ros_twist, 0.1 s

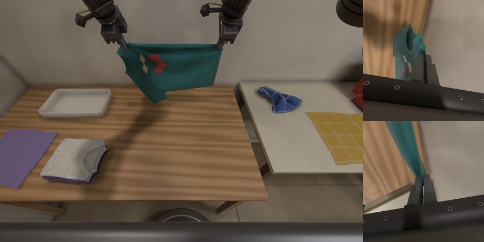R 735 -156 369, 47 0 -88, 88 0 47, 5. L 733 235 369, 47 0 -88, 88 0 47, 4. Base. Head 0 52. Camera 126 0 647, 61 0 -79, 0 -100 0

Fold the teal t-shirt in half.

right_twist: {linear: {x: -0.063, y: -0.003, z: -0.047}, angular: {x: 0.00, y: 0.00, z: 0.00}}
right_gripper: {position: 0.007}
left_twist: {linear: {x: -0.063, y: -0.001, z: -0.045}, angular: {x: 0.00, y: 0.03, z: 0.00}}
left_gripper: {position: 0.001}
cmd_vel: {linear: {x: 0.000, y: 0.000}, angular: {z: 0.00}}
head: {pan: 0.00, tilt: 0.00}
